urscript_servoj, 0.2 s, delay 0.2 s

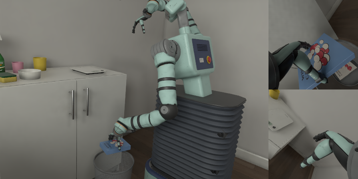R joints 160 45 -91 99 -107 101 -125, 467 35 1093, 0 0 -100, 100 0 0, 81, tips 13 -10 103, 18 89 104, 3 90 105. L joints -9 13 9 91 58 -41 -37, 319 340 400, -1 0 -100, -97 26 1, 81, tips 12 20 98, 18 -99 98, 4 -98 101. Torso joints 101. Camera -470 1090 1039, 64 -73 -25, -73 -68 7
servoj([2.7856, 0.7826, -1.5916, 1.7274, -1.8670, 1.7612, -2.1876]) # right
rq_move(0) # right
set_thumb([0.013, -0.010, 0.103]) # right
set_index([0.018, 0.089, 0.104]) # right
set_middle([0.003, 0.090, 0.105]) # right
servoj([-0.1638, 0.2277, 0.1584, 1.5827, 1.0118, -0.7077, -0.6395]) # left
rq_move(0) # left
set_thumb([0.012, 0.020, 0.098]) # left
set_index([0.018, -0.099, 0.098]) # left
set_middle([0.004, -0.098, 0.101]) # left
set_torso([0.101])

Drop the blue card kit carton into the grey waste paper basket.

servoj([2.7870, 0.7833, -1.5915, 1.7279, -1.8666, 1.7624, -2.1881]) # right
servoj([-0.0745, 0.2536, 0.0916, 1.3311, 1.1270, -0.5252, -0.8503]) # left
set_thumb([0.014, -0.005, 0.105]) # left
set_index([0.017, -0.080, 0.104]) # left
set_middle([0.004, -0.087, 0.103]) # left
